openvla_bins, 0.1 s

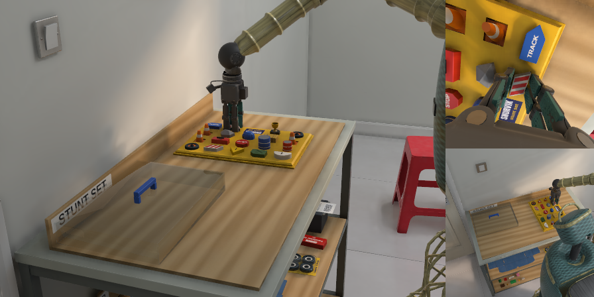R 35 -81 1953, 3 92 38, 34 -37 87, 32. Camera 1512, -3 -92 -38

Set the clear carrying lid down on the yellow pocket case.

127 120 124 128 126 127 73
